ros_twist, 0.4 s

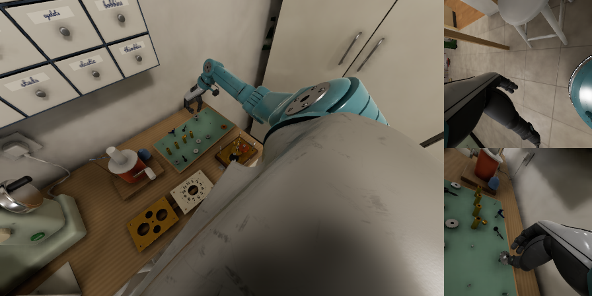R 542 -464 842, 0 0 -100, 77 64 0, 15, tips 15 32 125, 23 62 125, 6 62 125. L 103 306 611, -63 -10 -77, -52 -69 51, 96, tips 15 12 123, 21 -106 124, 4 -106 125. Base. Camera 104 -59 1362, 31 -46 -83, -83 -56 0

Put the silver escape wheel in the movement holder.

right_twist: {linear: {x: 0.000, y: 0.000, z: -0.007}, angular: {x: 0.00, y: 0.00, z: 0.00}}
right_gripper: {position: 0.015}
right_thumb: {thumb_x: 0.000, thumb_y: -0.005, thumb_z: 0.001}
right_index: {index_x: 0.001, index_y: 0.003, index_z: 0.000}
right_middle: {middle_x: 0.000, middle_y: 0.003, middle_z: 0.000}
left_twist: {linear: {x: 0.000, y: 0.000, z: 0.000}, angular: {x: 0.00, y: 0.00, z: 0.00}}
left_gripper: {position: 0.096}
left_thumb: {thumb_x: 0.000, thumb_y: 0.000, thumb_z: 0.000}
left_index: {index_x: 0.000, index_y: 0.000, index_z: 0.000}
left_middle: {middle_x: 0.000, middle_y: 0.000, middle_z: 0.000}
cmd_vel: {linear: {x: 0.000, y: 0.000}, angular: {z: 0.000}}
